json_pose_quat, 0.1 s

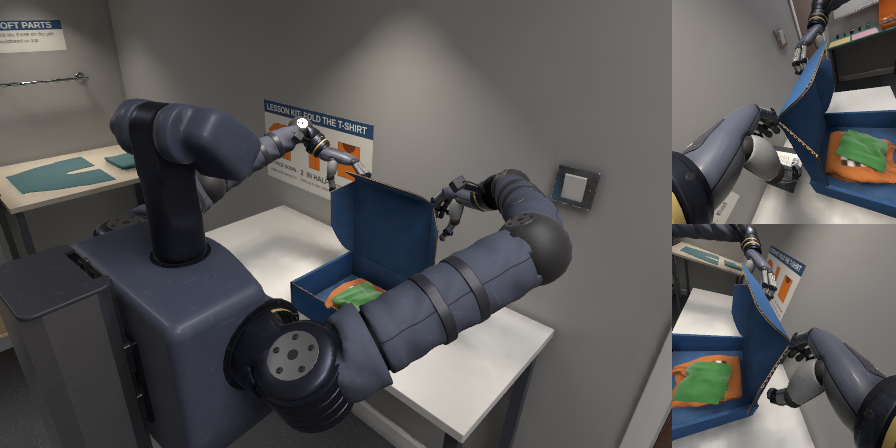R 657 -69 1085, -6 38 -92, 57 77 28, 61, tips 15 9 125, 21 85 126, 4 86 125, -13 87 122, -27 88 110. L 668 212 1084, -9 -38 -92, -52 81 -28, 63, tips 15 -7 124, 21 -85 125, 4 -86 125, -13 -87 122, -27 -86 110. Base. Camera -213 -516 1549, 67 59 -44, 67 -75 1
{"right": {"position": [0.657, -0.069, 1.085], "rotation": [0.089, -0.289, -0.937, -0.176], "gripper": 0.061, "thumb": [0.015, 0.009, 0.125], "index": [0.021, 0.085, 0.126], "middle": [0.004, 0.086, 0.125], "ring": [-0.013, 0.087, 0.122], "little": [-0.027, 0.088, 0.110]}, "left": {"position": [0.668, 0.212, 1.084], "rotation": [0.095, 0.257, -0.946, 0.174], "gripper": 0.063, "thumb": [0.015, -0.007, 0.124], "index": [0.021, -0.085, 0.125], "middle": [0.004, -0.086, 0.125], "ring": [-0.013, -0.087, 0.122], "little": [-0.027, -0.086, 0.110]}, "base": [0.000, 0.000, 0.000]}

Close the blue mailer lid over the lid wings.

{"right": {"position": [0.655, -0.069, 1.085], "rotation": [0.085, -0.288, -0.937, -0.177], "gripper": 0.064, "thumb": [0.015, 0.007, 0.125], "index": [0.021, 0.086, 0.126], "middle": [0.005, 0.086, 0.125], "ring": [-0.013, 0.086, 0.122], "little": [-0.028, 0.090, 0.109]}, "left": {"position": [0.666, 0.211, 1.084], "rotation": [0.091, 0.256, -0.946, 0.175], "gripper": 0.064, "index": [0.021, -0.086, 0.125], "ring": [-0.013, -0.086, 0.122], "little": [-0.028, -0.088, 0.109]}}
